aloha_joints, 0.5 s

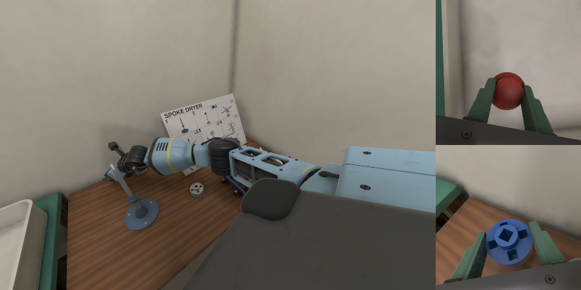R joints 98 19 -80 56 -124 28 19, 784 -92 829, 72 38 -58, 47 -88 0, 55. L joints 123 74 -93 101 -89 66 0, 554 417 935, 37 -18 -91, -45 -89 -1, 34. Torso joints 382. Base. Head -50 38. Camera 179 -66 1298, 51 -60 -61, -76 -65 0
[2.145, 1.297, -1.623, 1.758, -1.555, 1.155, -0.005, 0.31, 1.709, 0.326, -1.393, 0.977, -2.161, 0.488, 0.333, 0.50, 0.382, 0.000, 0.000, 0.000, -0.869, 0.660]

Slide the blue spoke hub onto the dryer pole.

[2.149, 1.298, -1.621, 1.759, -1.554, 1.159, -0.004, 0.20, 1.887, 0.475, -1.334, 1.321, -2.134, 0.787, 0.494, 0.39, 0.381, 0.000, 0.000, 0.000, -0.869, 0.660]
